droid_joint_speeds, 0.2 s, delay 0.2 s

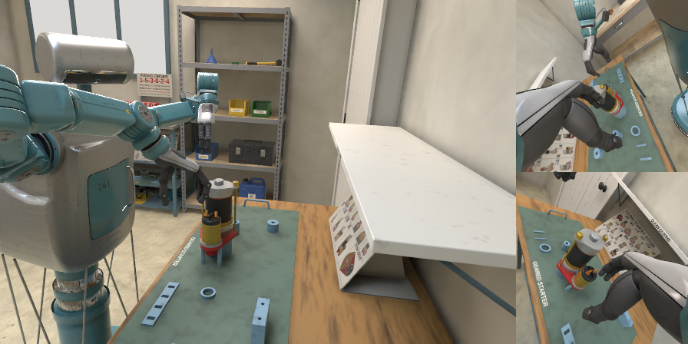R joints 139 47 -113 138 79 -56 65, 408 -106 1018, -1 1 -100, 85 53 0, 69, tips 15 4 124, 24 89 125, 6 89 125. L joints 106 65 -64 128 114 -76 -2, 374 172 1088, 0 0 -100, -33 94 0, 71, tips 16 -4 124, 24 -90 125, 7 -90 125. Torso joints 239. Base. Camera 689 -817 1327, -13 95 -30, 99 15 4

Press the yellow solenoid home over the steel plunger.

[0.01, 0.02, 0.01, 0.02, 0.02, -0.01, -0.01, 0.27, 0.000, 0.000, 0.000, 0.000, 0.000, 0.000, 0.000, 0.000, 0.000, 0.00, 0.00, 0.00, 0.00, 0.00, 0.00, 0.00, 0.26, 0.000, 0.000, 0.000, 0.000, 0.000, 0.000, 0.000, 0.000, 0.000, 0.000, 0.000, 0.000, 0.00]
